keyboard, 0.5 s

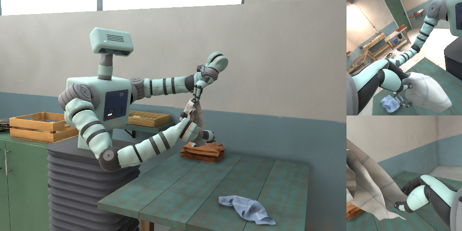R 136 318 1327, -7 48 87, 100 0 8, 24, tips 13 21 105, 18 58 106, 3 57 105. L 102 160 1374, -22 97 11, 44 0 90, 0, tips 12 -30 105, 18 -41 105, 3 -39 105. Base. Camera 1324, 0 16 99, 100 -3 0

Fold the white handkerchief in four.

R> d2 f1 w1 x15 thumb 0 8 0 index 0 -9 0 middle 0 -7 -1
